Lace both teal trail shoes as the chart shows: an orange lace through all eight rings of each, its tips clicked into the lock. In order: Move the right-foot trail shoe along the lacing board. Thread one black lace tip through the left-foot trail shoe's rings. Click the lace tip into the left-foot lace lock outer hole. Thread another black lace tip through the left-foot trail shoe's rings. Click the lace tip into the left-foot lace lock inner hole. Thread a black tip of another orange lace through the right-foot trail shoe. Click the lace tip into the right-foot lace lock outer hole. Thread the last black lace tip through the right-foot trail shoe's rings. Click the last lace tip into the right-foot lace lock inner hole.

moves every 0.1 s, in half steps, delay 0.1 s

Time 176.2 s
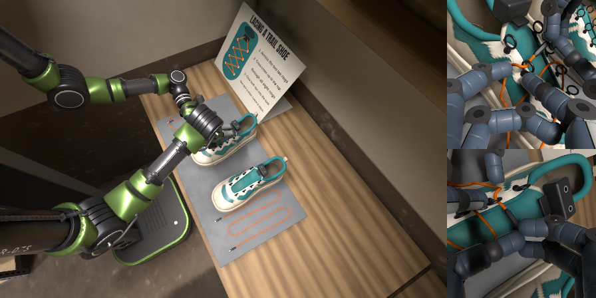C565 R503668341555572542575435512000t500494629i512506630m488503630e426622257 L493674352579543456464475410000t500509646i512483646m488521597e384621357

R502484486528498462500t500504497i500496498m500498498 L484480503t500504499
R503482488527498460500t500505497 L486478498499496494500t500504499
R501482488526498461500i500495497m500497498 L493476490497492488500t500501499
R501484488523498465500t500506496 L498476481496488482500t500499500
R502488490517498472500i500494497m500497498 L502474477495488480500i500499501
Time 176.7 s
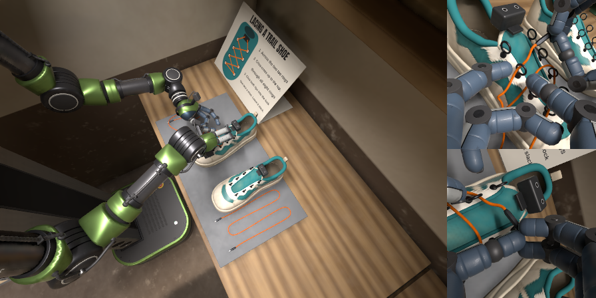C565 R504664339571545554554416499000t500495629i512506631m488503629e415622246 L491669351583538459466475409000t500512645i512483646m488521597e379622354

R501492493511498481500t500507496m500496498 L505480473494488483500
R500494496 L509490473491488486500t500499500
R499498498503500496500t500507495 L509498478
Ri500493496 L505502487496494495500
hold
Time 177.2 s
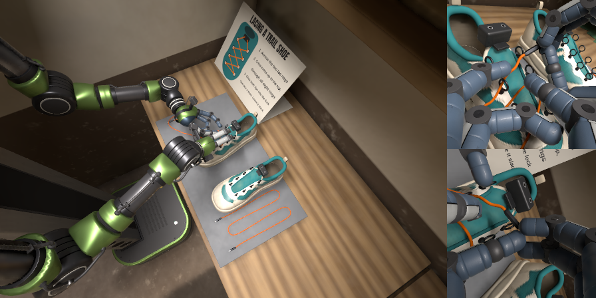C565 R505663338574537557547412495000t500495628i512507631m488502629e412622243 L493667346588529463470474408000t500511645i512482647m488521597e375622352

R497498499
hold
hold
L507496497506508490500
L515494495514516482500
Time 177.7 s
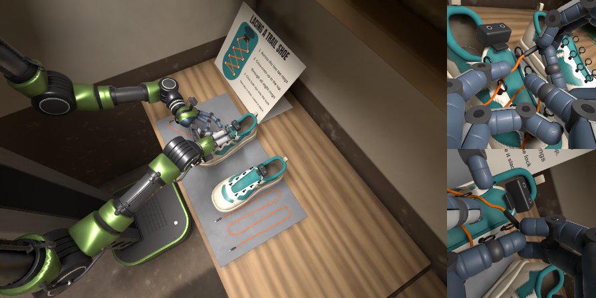C565 R505663338574536557547412495000t500495628i512507631m488502629e412622243 L493667346589528463470475408000t500511645i512482647m488521597e375622352

L524492495520522477500
L523494493520522477500
L522498494516516483500
L518504496
L513504498
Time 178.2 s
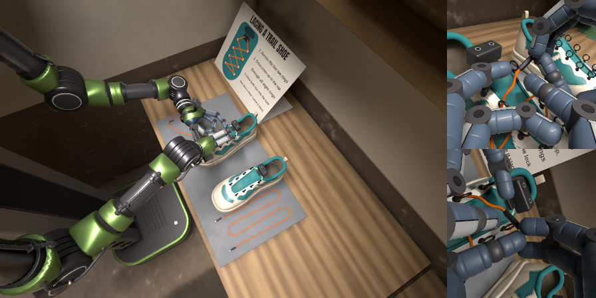C565 R505663338574537557547412495000t500495628i512507632m488502629e412622243 L498666345587521455456491411000t500511645i512482647m488521597e384621356

L508500503
Rt500506496i500492495
hold
hold
hold
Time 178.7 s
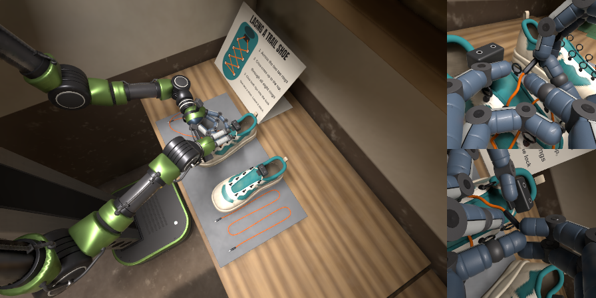C565 R505663338574537557547412495000t500495628i512507632m488502629e412622243 L500666345587521455455492411000t500511645i512482647m488521597e386621357

Lt500497500i500503501
Li500504500
Li500505499
Li500506499
Li500505499
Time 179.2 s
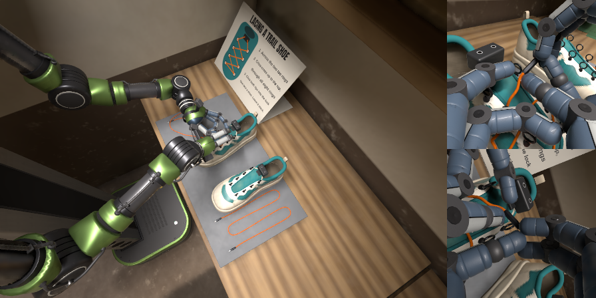C565 R505663338574536557547412495000t500495628i512507632m488502629e412622243 L500666345587521455456492411000t500508645i512486647m488521597e386621357

Li500505499
Li500505499
Li500505499
Li500505499
Rt500506497i500491494
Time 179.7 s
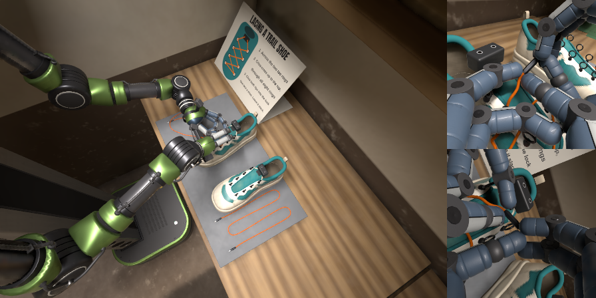C565 R505663338574536557547412495000t500495628i512507632m488502629e412622243 L500666345587521455456492411000t500508645i512493645m488521597e386621357

hold
Lt500499499i500502499
hold
Rt500504498i500493496
Rt500501499i500498498m500499499
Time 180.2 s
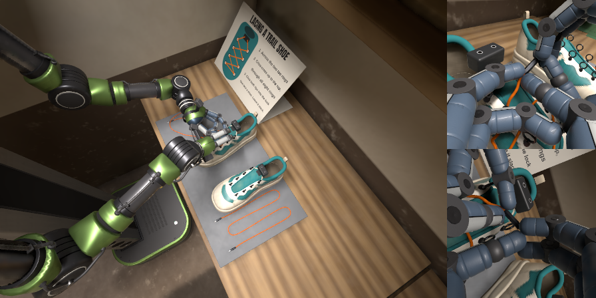C565 R505663338574537557547412495000t500495628i512507632m488502629e412622243 L500666345587521455456492411000t500508645i512494645m488521597e386621357

Rt500499500i500501500m500501500 Lt500499500
Rt500498500i500503500m500502500 Lt500498500
Rt500496500i500504500m500503500
Rt500490501i500509500m500510501
Ri500507500m500510501 Lt500498499
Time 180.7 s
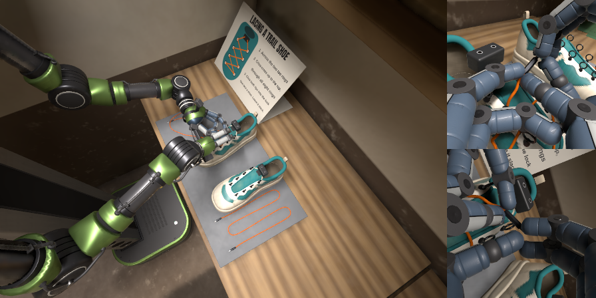C565 R505663338574537557547412495001t500491629i512511631m488507630e412622243 L500666345587521455456492411000t500507645i512494645m488521597e386621357

Rm500508501
Rt500497500i500502499
Ri500500499m500502500 Lt500499499i500503499
Li500504498
Lt500500499i500505497
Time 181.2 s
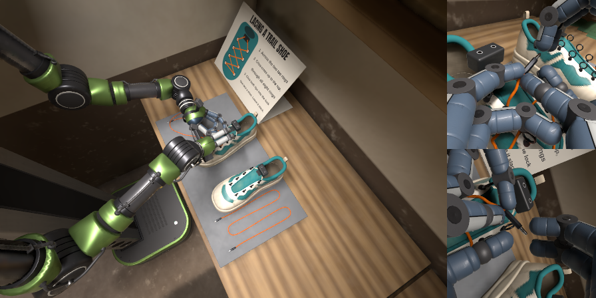C565 R505663338574536557547412495014t500484629i512515631m488514630e412622243 L500666345587521455456492411000t500507645i512494645m488521597e386621357

Li500506497
hold
hold
R495496494 Lt500498500i500503499
R491492486 Lt500496500i500502500
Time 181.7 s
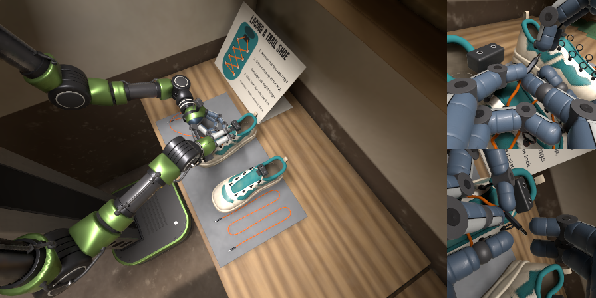C565 R505663338574536557547412495014t500484629i512515630m488515630e412622243 L500666345587521455456492411000t500509644i512497644m488521597e386621357

R487488482 Lt500497501i500501501
R488486479 Li500501500
R489486477 Lt500497500
R491486478
R494490483
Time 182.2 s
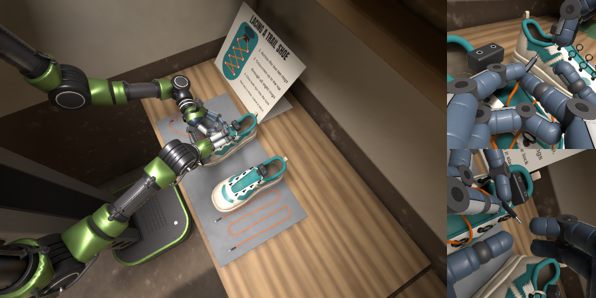C565 R503660334574537557547412495014t500484629i512515630m488515630e409621240 L500666345587521455456492411000t500507646i512495645m488521598e386621357

hold
hold
hold
R511506499502500513500 L498498501511500504500
R522510500502498528500 L499496503520498510500
R534514501506496539500 L499494503529496515500
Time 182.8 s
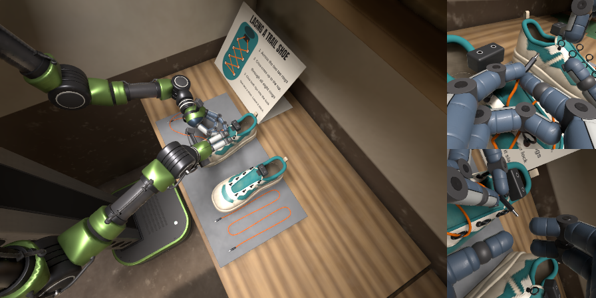C565 R502660333573537557549413495014t500484629i512515630m488515630e408621240 L500666345587522455456492411000t500507646i512495645m488521598e386621357

R537514502506494544500 L499494503530494517500
R537514502507492543500 L497494504529494515500
R534514501509490542500 L499496503529492515500
R531514500511488541500 L496496502531490514500
R529514500513486540500 L498494501531488514500
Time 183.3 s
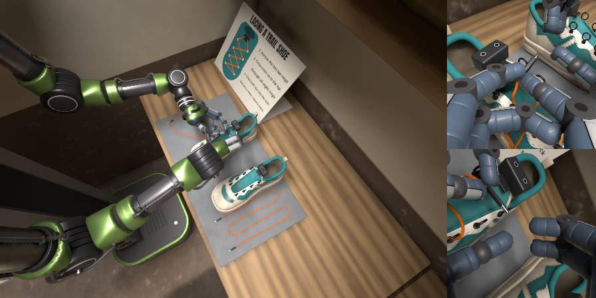C565 R510664334557554562573431494014t500484629i512515630m488515630e419622251 L500666346585540465459507409000t500507646i512495645m488521598e381622354

R524512499512484539500 L497494499529488515500
R519512502512484539500 L499496498529486515500
R517512503512484539500 L499496498528484513500
R515512504515484540500 L499498498528482513500
R512512501515484540500 L497498499528482511500
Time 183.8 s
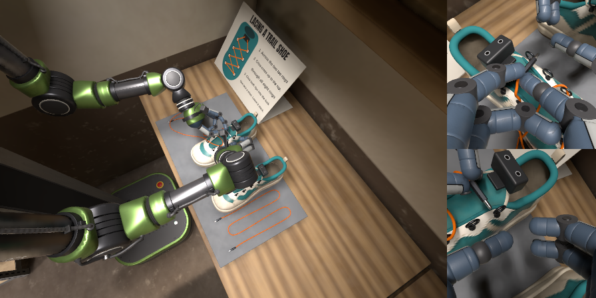C565 R514667334532561572590456498014t500484629i512515630m488515630e434621258 L500666347582555483466523409000t500507646i512495645m488521598e376622352

R505512502515484540500 L499498498527480509500
R500512504512484539500 L498498496527480509500
R495512504512484539500 L498500496528478507500
R494510505510486540500 L498500496527478505500
R493510503510488540500 L498502496524478504500
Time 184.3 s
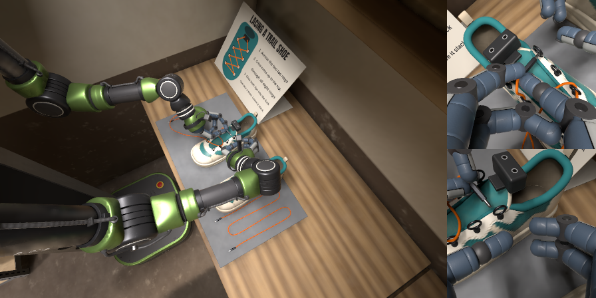C565 R515671335503558581599486507014t500484629i512515630m488515630e453616263 L500666347578562510478541412000t500507646i512495645m488521598e374622351

R495506503507492528500 L498500496517484503500
hold
hold
hold
hold
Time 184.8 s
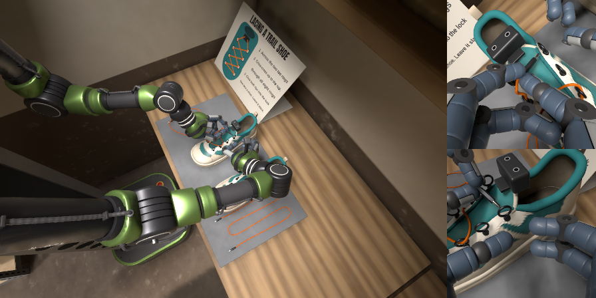C565 R514672336490554583599501511014t500484629i512515630m488515630e460613265 L500666347575562522485549414000t500507646i512495645m488521598e374622350

hold
hold
L498500501
L496500502
hold
hold
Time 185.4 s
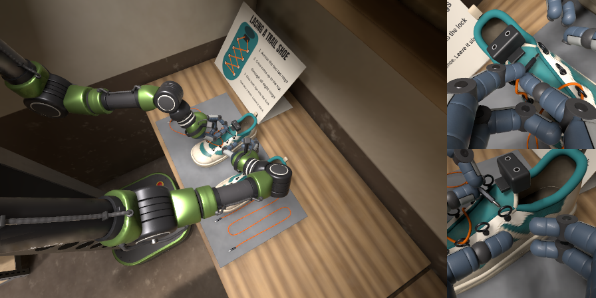C565 R514672336490555583599501511014t500484629i512515630m488515630e460613265 L500667347575562522485549414000t500507646i512495645m488521598e374622350

hold
L501498502498508496500
L505498502496514495500
L509498500496516495500
L510500497496512497500
L508504494
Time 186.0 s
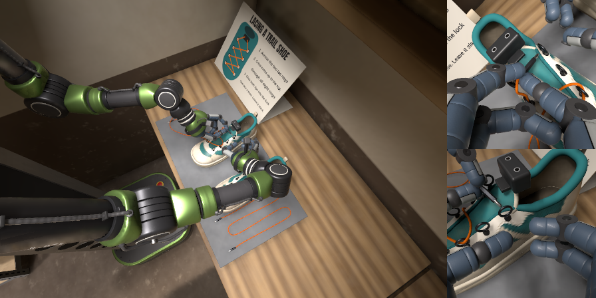C565 R514672336490555583599501511014t500484629i512515630m488515630e460613265 L501666347578561516481548414000t500507646i512495645m488521598e374622350

L507504492
L505502493
hold
hold
hold
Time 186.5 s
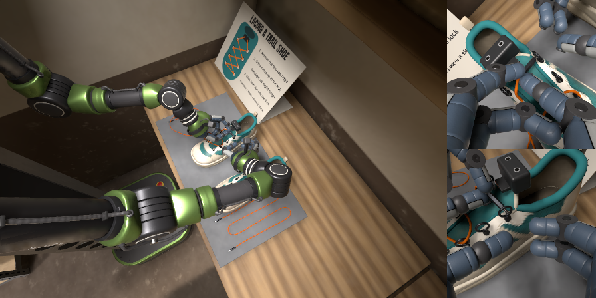C565 R514672336490555583599501511014t500484629i512515630m488515630e460613265 L502667346578561514479547415000t500507646i512495645m488521598e376622350

L500500500492504497500
L504502498485508496500
L505504497
L506504495496506497500
L505502493512504497500
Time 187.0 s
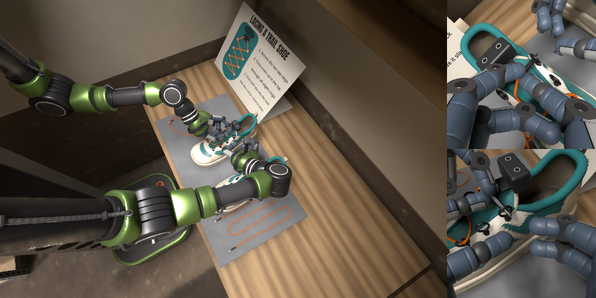C565 R514672336490555583599501511014t500484629i512515630m488515630e460613265 L503668345580560507476542413000t500506646i512495645m488521598e377622351

L504502494527504496500t500503499i500501499
R500498500 L504500494538506495500
L504500494539508494500
L502500495540510496500t500503500i500501499
L502500495540510496500
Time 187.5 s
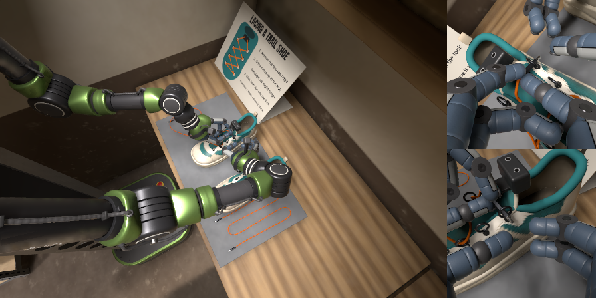C565 R514672336490555583599501511014t500484629i512515630m488515630e460613265 L504668344582554517474562426000t500508644i512496644m488521597e377622350

L503500496540512496500
L503500496538510495500t500502502
R498498501 L504500498526508499500t500500501
L502500499t500497501
L501500502504502500500t500497501
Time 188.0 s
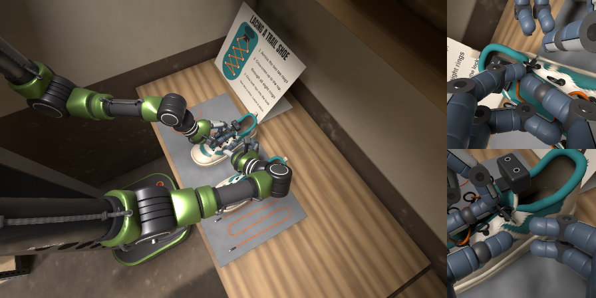C565 R514671336490555583599501511014t500484629i512515630m488515630e460613265 L505668344584548523471578445000t500507644i512495644m488521597e377622350

hold
Lt500500501i500501500
Lt500502501i500502500
Lt500504500i500503500
Lt500503499
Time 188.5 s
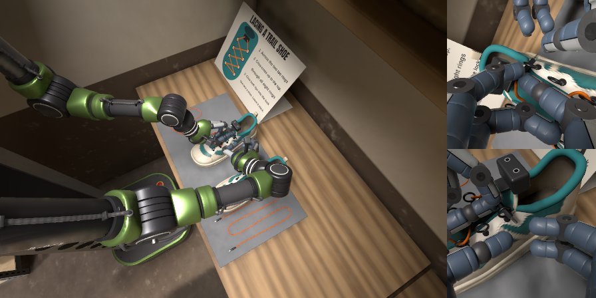C565 R514671336490555583599501511014t500484629i512515630m488515630e460613265 L505667344585548523471579446000t500506645i512495645m488521598e377622350

Lt500503499i500503498
Lt500504500i500501499
L497500499
Lt500504502
Lt500502502
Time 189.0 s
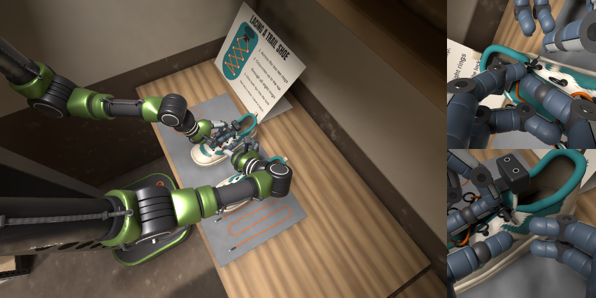C565 R515671336490555583599501511014t500484629i512515630m488515630e460613265 L505667344585548523471579446000t500508644i512496644m488521597e377622349

Lt500499501
Lt500498501
R498498501499500503500 Lt500498501
R492502506500502513500
R486506511498504523500 Lt500500501
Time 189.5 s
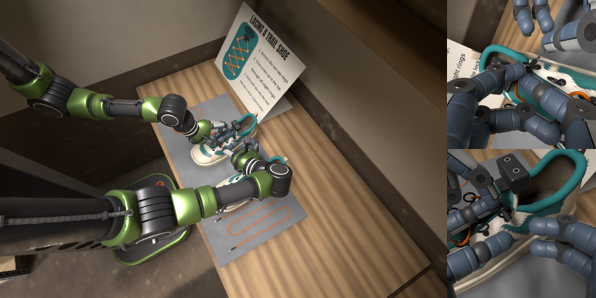C565 R514671336490555583599502511014t500484629i512515630m488515630e460613265 L505668344585548523471578445000t500506645i512495644m488521597e377622350

R484510517499506525500 Lt500502501
R486508518498504519500 Lt500504500
R490508516499504512500 Lt500503499
R491504513 Lt500503499
R494502510 Lt500504500
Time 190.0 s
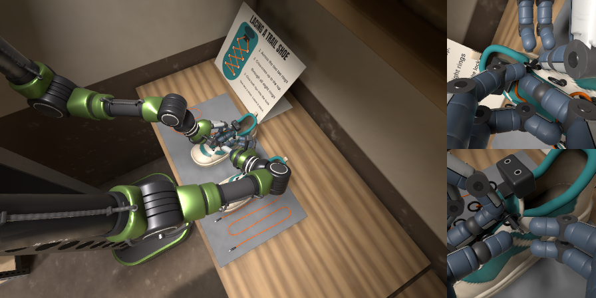C565 R512674340485554583598516507014t500484629i512515630m488515630e463611268 L505668344585548523471578445000t500507644i512496644m488521597e377622349

Lt500504501
Lt500504502i500499500
Lt500500502
Lt500497501
hold
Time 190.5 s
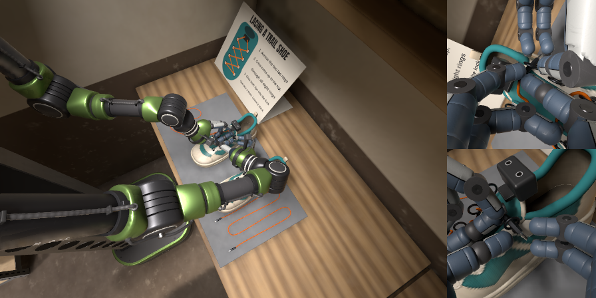C565 R511674340485554583598517507014t500484629i512515630m488515630e463611268 L505668344585548523471578445000t500507645i512495644m488521597e377622350

Lt500498501i500501500
R500500500 Lt500500501i500501500
Lt500502501
Lt500505501
Lt500504500
